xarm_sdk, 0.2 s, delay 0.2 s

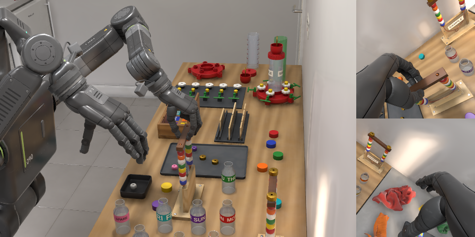R 437 -303 432, 0 0 -100, 100 0 0, 96, tips 15 -12 123, 21 106 124, 4 106 125, -13 107 122, -28 104 102. L 486 111 240, 0 0 -100, -100 1 0, 13, tips 15 -32 124, 23 -61 125, 6 -61 125, -10 -42 56, -22 -41 51. Base. Camera 745 -1081 914, -20 87 -46, 98 20 -5
right.set_servo_cartesian([436.6, -303.1, 431.8, -180.0, 0.1, 90.0])
right.set_gripper_position(850)
right.move_thumb(15.0, -12.0, 123.1)
right.move_index(21.1, 105.6, 124.2)
right.move_middle(4.0, 106.3, 125.3)
right.move_ring(-12.5, 106.7, 121.6)
right.move_little(-28.1, 104.4, 102.2)
left.set_servo_cartesian([486.3, 111.4, 239.7, -180.0, 0.1, -90.3])
left.set_gripper_position(118)
left.move_thumb(15.0, -32.4, 123.9)
left.move_index(23.4, -60.6, 125.4)
left.move_middle(5.8, -60.9, 124.8)
left.move_ring(-10.4, -42.1, 55.8)
left.move_little(-22.0, -41.4, 51.0)
base.move(0.0, 0.0, 0.0)

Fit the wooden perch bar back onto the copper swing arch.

left.set_servo_cartesian([486.2, 111.1, 233.5, -179.9, 0.2, -90.4])
left.set_gripper_position(0)
left.move_thumb(16.1, -44.2, 120.3)
left.move_index(22.5, -54.6, 123.4)
left.move_middle(5.5, -55.3, 122.3)
left.move_ring(-10.7, -42.4, 55.6)
left.move_little(-21.5, -41.4, 50.9)
